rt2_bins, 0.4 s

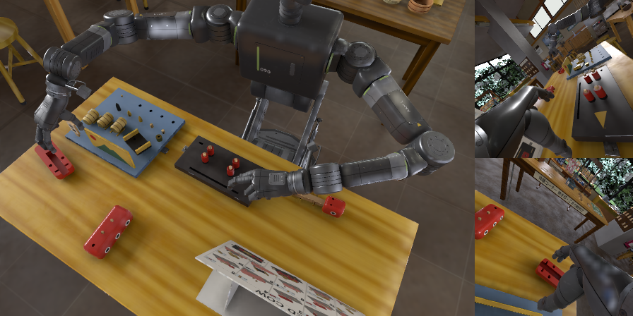R 580 -484 118, 0 4 -100, 96 -27 -1, 86, tips 15 -4 124, 24 97 125, 6 97 125, -10 40 66, -21 39 59. L 501 73 81, 13 -41 -90, -27 86 -43, 96, tips 15 12 123, 23 -106 124, 6 -106 125, -10 -40 66, -21 -39 60. Base. Camera 916 205 900, -51 -21 -83, -40 91 1

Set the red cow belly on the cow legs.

0 153 76 99 124 128 115 25 128 128 128 128 128 128 128 128 128 128 128 128 128 128 128 128 128 128 128 128 128 0 128 128 128 128 128 128 128 128 128 128 128 128 128 128 128 128 128 128
